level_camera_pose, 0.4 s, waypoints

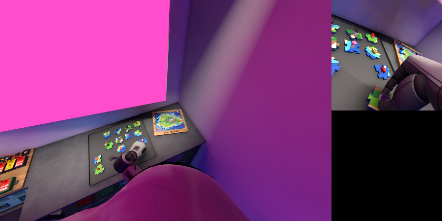R -190 817 296, 1 100 4, 29 -4 96, 1, tips 20 41 149, 22 71 150, 8 52 81, -14 49 72. Base. Head 9 50. Camera 868, 0 76 65, 100 0 0
R452704324501600504529496596001t500500500i500500500m500500500r500500500 B500500500 E500500

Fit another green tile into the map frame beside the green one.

R452694324501600504529496596000t502511497i502489497m500501496r500501496 E498501
